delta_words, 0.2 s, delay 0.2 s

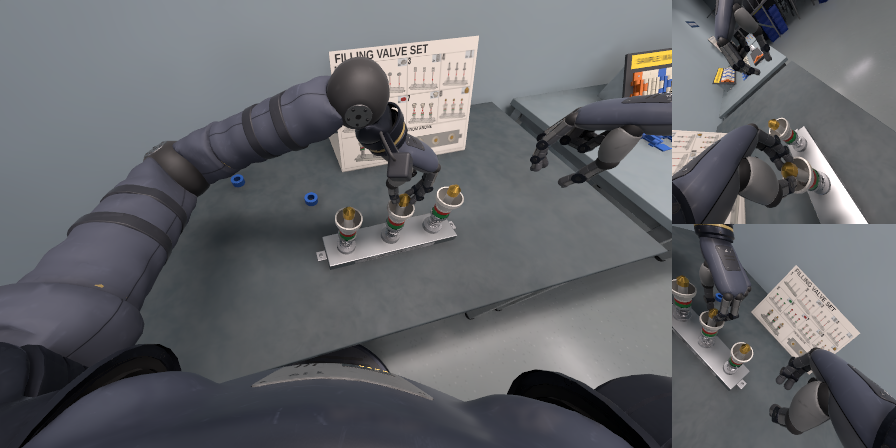R 353 262 278, 0 100 0, -47 0 88, 28, tips 15 25 125, 23 68 126, 6 68 126, -10 40 66, -21 39 59. L 130 336 286, 0 100 0, -97 0 -24, 15, tips 15 -31 124, 23 -62 126, 6 -60 124, -11 -43 56, -22 -42 51. Base. Camera 502, 0 83 55, 100 0 0

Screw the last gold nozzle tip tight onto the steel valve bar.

R right 0 close 1t500499500m500500500r500500500l500500499 L near 1 cw 5 open 4t500503500i500498500m500498500r500500500l500500500 B500500500
